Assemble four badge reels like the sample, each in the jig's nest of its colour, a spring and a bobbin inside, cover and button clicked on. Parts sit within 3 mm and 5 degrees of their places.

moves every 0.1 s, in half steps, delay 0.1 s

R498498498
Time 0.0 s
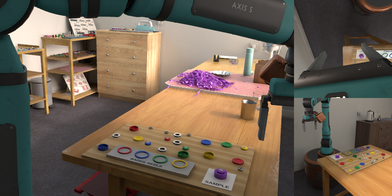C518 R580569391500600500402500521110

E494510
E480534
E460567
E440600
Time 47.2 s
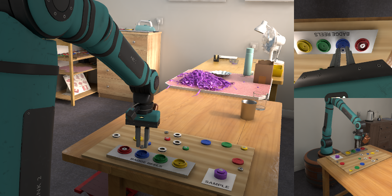C518 R499618479500600500402500521017

hold
hold
R500510498
R500520498
R500528500
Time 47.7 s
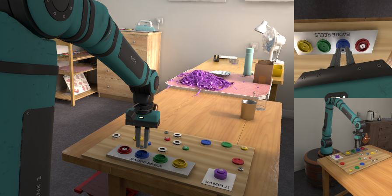C518 R499619479500600500402500521017

R500526500
R500518498
R500512498
hold
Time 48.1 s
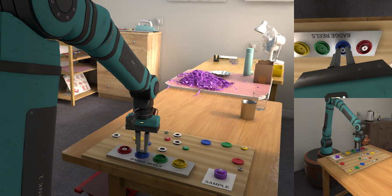C518 R499622479500600500402500521017

hold
hold
hold
R500498498502500500510
hold
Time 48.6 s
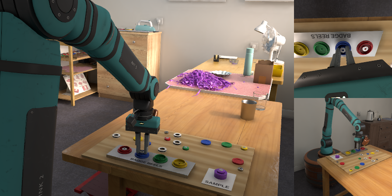C518 R499623479500600500402500521017

hold
hold
R498496500
R498486500
R500474502
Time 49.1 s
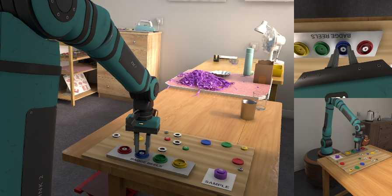C518 R499623479500600501402500521027

R508468519
R520468543
R533478577
R545488605
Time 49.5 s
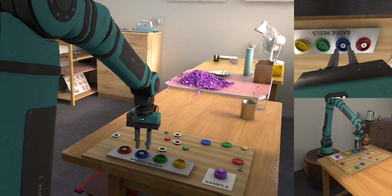C518 R501618483500600501402500521027

R553494623
R558496633
R558498637
R559498639
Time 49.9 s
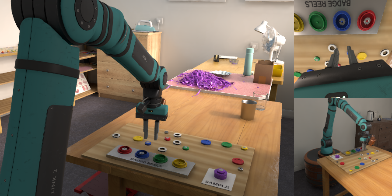C518 R509618502500600500402500521027

R558502637
R558506633
R552518618
R542532597
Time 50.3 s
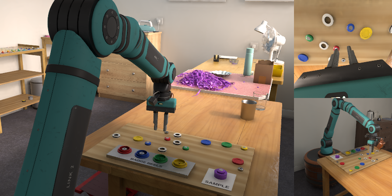C518 R519618524500600500402500521027

R529536567
R518532543
R509518523
hold
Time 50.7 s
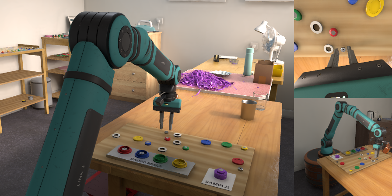C518 R524624535500600500402500521027

R501502504
hold
hold
hold
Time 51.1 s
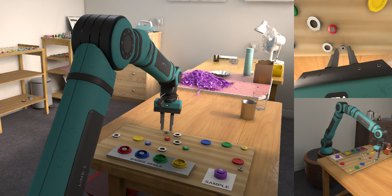C518 R524625536500600501402500521027

hold
hold
R498496498
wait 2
R498504498
R498512498
R500514498
R500512500
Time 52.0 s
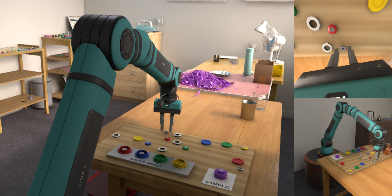C518 R524626536500600500402500521027

hold
hold
hold
R498498498500500500486
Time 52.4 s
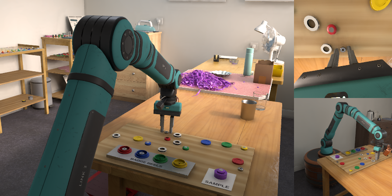C518 R524627536500600500402500521027

hold
hold
hold
R500498498500500500494
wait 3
R498484498
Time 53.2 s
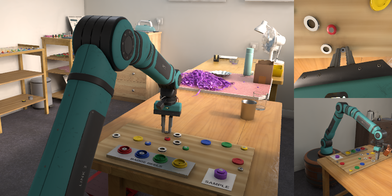C518 R524628536500600500402500521017

R498468498
R498448492
R496438480
R492446446
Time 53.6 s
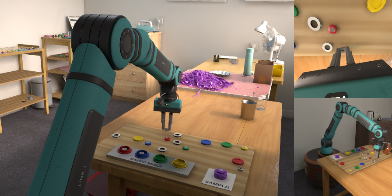C518 R524622535500600500402500521017

R487462411
R483478383
R480488369
R479494365
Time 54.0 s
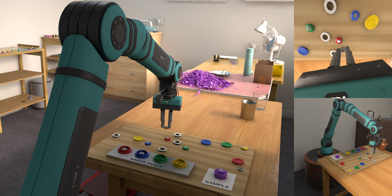C518 R522617520500600501402500521017

R481496365
R481498365
R481498365
R480498363
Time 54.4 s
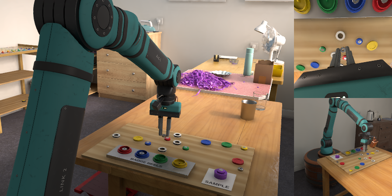C518 R518617496500600501402500521017

R481498365
R481498377
R483498395
R487498421
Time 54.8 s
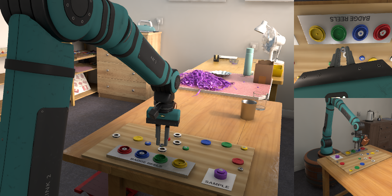C518 R516617477500600501402500521017

R492498444
R495498468
hold
hold
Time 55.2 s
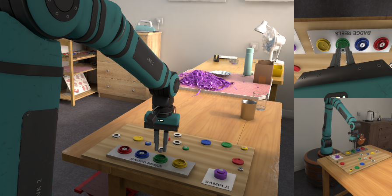C518 R515617472500600500402500521017

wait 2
R500508498
R500520498
R500528498
R498526498
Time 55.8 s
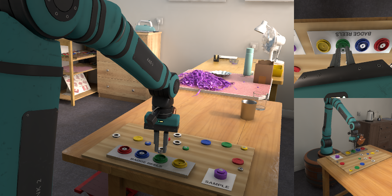C518 R515620472500600500402500521017

R498520498
R498512498
R500506498
hold
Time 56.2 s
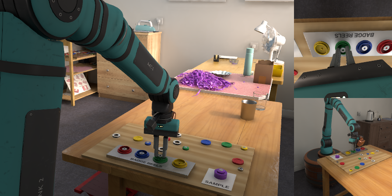C518 R515623472500600500402500521017

hold
hold
R498498500500500500510
hold
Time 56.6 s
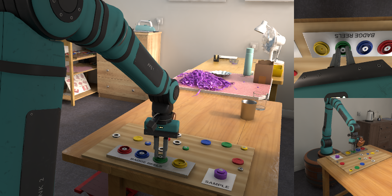C518 R515623472500600500402500521025

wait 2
R500496498
R500484498
R502474498
R520468496
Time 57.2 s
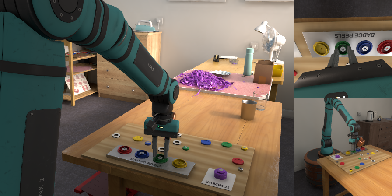C518 R515621472500600500402500521027

R541470493500500498500
R576478490
R603486486
R623492483
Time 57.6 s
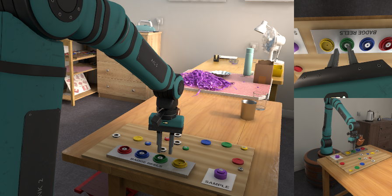C518 R523618471500600500402500521027

R633496481
R637498480
R637498480
R637498482
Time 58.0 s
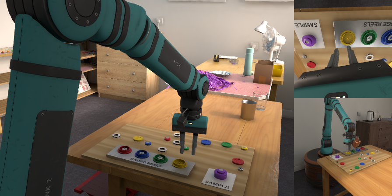C518 R543618469500600500402500521027

R637498482
R637502480
R633508481
R615520483
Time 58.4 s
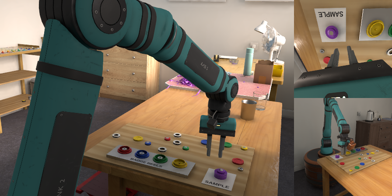C518 R565618466500600500402500521027

R594530488
R565534490
R544528495
R523518495
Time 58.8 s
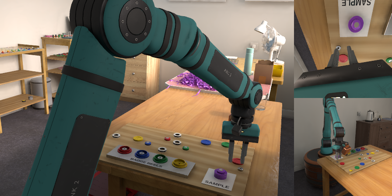C518 R580623464500600500402500521027

hold
hold
hold
hold
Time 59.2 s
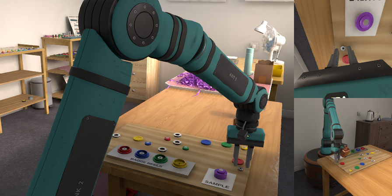C518 R582625464500600500402500521027

R498506498
R498514498
R498516498
R498512500
R498506500
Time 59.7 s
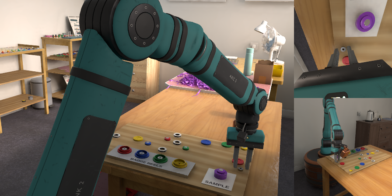C518 R582627464500600500402500521027

hold
hold
R500498498500500500486
hold
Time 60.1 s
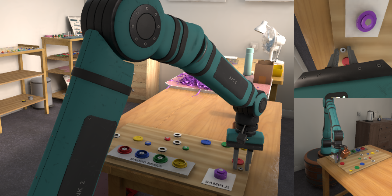C518 R582628464500600500402500521017

hold
hold
R498498498500500500494
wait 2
R498484498
R496468499
R492448500
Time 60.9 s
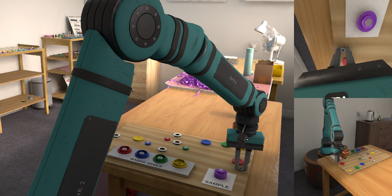C518 R582627464500600500402500521017

R482438500
R449446501
R416460500
R387478500
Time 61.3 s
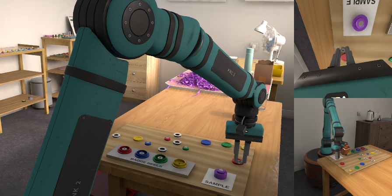C518 R578619464500600500402500521017

R375488500
R371494501
R371496501
R371496499
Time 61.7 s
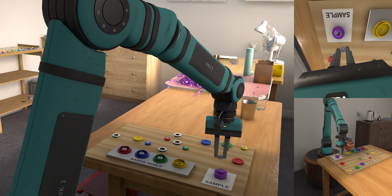C518 R559617465501600500402501521017

R371498499
R381498499
R398498500
R424498500
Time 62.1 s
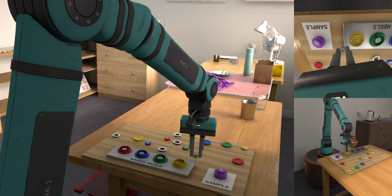C518 R538617465501600500402501521017

R447498499
R469498499
R484498499
hold
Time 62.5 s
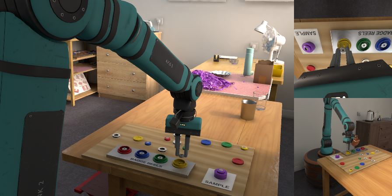C518 R531617465500600500402500521017

hold
hold
R498508498
R498520500
R498528500
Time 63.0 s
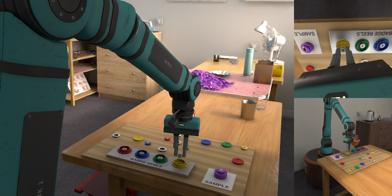C518 R531618465500600500402500521017

R498526500
R498518498
R498512498
hold
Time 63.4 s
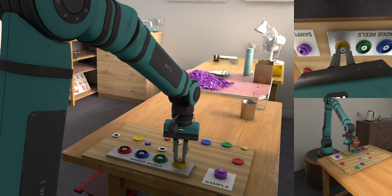C518 R531622465500600500402500521017

hold
hold
hold
R500498498500500500510
hold
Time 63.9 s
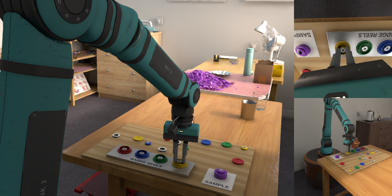C518 R531623465500600500402500521023

hold
hold
R498490498
R498478498
R498470511
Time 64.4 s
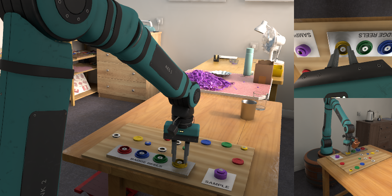C518 R531622465500600500402500521027

R500468529
R503474559
R505482589
R506490611500500500515
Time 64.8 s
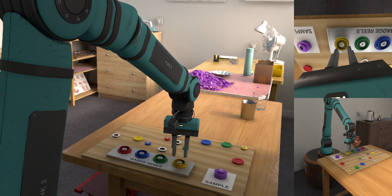C518 R532618472500600500402500521027

R505496626
R506498630
R506498632
R507496634502500500500
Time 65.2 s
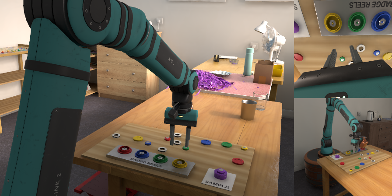C518 R533618490500600499402500521042

R507496634
R507500634
R506506632
R506516622
